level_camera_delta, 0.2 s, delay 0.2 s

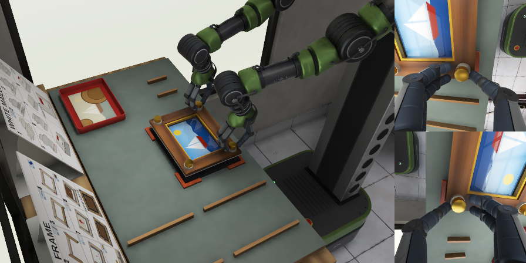R 48 926 1061, -11 99 -11, -70 -15 -70, 31, tips 0 -25 145, 12 23 147, -12 23 147. L 155 926 871, -14 99 -6, 92 15 37, 31, tips 0 24 145, 12 -23 146, -12 -24 147. Base. Camera 1886, 3 71 70, 100 -5 0

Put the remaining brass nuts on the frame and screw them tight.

R500500501501367500499t500500500i500499500m500500500 L500499501501367500501t500500500i500501500m500500500 B500500500
